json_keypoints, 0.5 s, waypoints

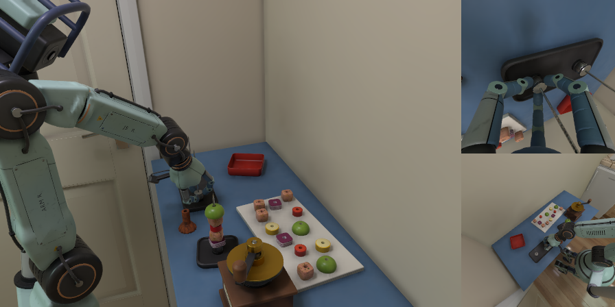R 347 123 32, 36 28 -89, 71 54 45, 22, tips 0 -17 146, 18 9 146, -16 9 146. Base. Camera -15 -738 605, 43 79 -44, 86 -51 -5
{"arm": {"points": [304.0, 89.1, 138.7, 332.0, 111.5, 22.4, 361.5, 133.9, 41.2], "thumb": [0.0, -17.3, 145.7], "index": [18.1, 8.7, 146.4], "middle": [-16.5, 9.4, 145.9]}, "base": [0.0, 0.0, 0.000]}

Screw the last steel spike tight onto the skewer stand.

{"arm": {"points": [302.1, 96.3, 138.6, 339.6, 117.9, 26.0, 359.4, 128.9, 37.6], "thumb": [0.0, 0.0, 136.8], "index": [-9.9, -1.4, 129.9], "middle": [5.1, -3.8, 132.4]}, "base": [0.1, -0.1, 0.000]}
